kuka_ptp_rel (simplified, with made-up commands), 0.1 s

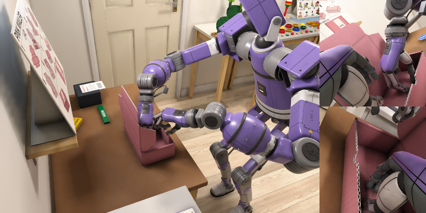R joints 92 29 -61 81 74 -63 -21, 595 -41 817, 0 0 -100, 46 89 0, 20, tips 16 30 123, 23 65 125, 6 66 125, -10 41 64. L joints 84 47 -50 109 66 -45 3, 577 64 923, 28 -31 -91, -60 68 -42, 31, tips 15 -24 124, 24 -70 126, 6 -70 126, -10 -40 66. Torso joints 347. Base. Camera 892 691 1538, -35 -73 -59, -91 41 2

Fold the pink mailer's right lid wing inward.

R: PTP_REL {A1 1.81, A2 0.34, A3 0.78, A4 0.93, A5 0.60, A6 -2.36, A7 1.53}
R: GRIP(29.0)
R: SET_thumb({thumb_x -0.1, thumb_y -1.0, thumb_z -0.6})
R: SET_index({index_x 0.1, index_y 1.9, index_z -0.7})
R: SET_middle({middle_x 0.0, middle_y 1.7, middle_z -0.8})
L: PTP_REL {A1 1.38, A2 -0.82, A3 -0.66, A4 -1.07, A5 0.84, A6 -1.84, A7 -0.73}
L: GRIP(37.0)
